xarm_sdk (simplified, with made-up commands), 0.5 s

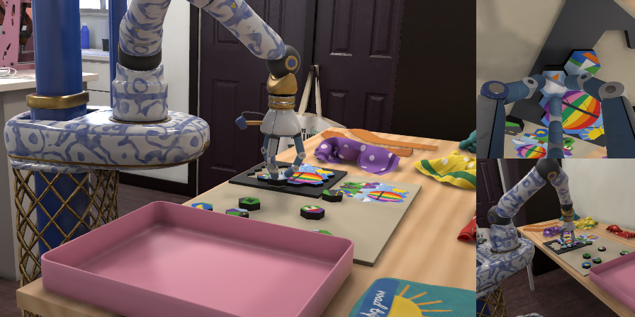R 436 -108 45, 1 1 -100, 27 96 1, 27, tips 0 -23 145, 19 10 145, -18 10 145. Base. Camera 565 -1330 382, -18 95 -24, 98 19 3
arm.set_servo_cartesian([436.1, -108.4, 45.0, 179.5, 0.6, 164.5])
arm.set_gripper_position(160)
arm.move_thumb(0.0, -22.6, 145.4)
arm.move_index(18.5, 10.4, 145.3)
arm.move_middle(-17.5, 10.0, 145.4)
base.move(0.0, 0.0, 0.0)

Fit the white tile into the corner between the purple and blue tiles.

arm.set_servo_cartesian([435.7, -109.0, 39.0, 179.5, 0.6, 164.5])
arm.set_gripper_position(70)
arm.move_thumb(0.0, 0.3, 133.4)
arm.move_index(-9.5, -5.6, 126.2)
arm.move_middle(10.5, -6.0, 125.3)
base.move(-0.1, 0.2, 0.0)
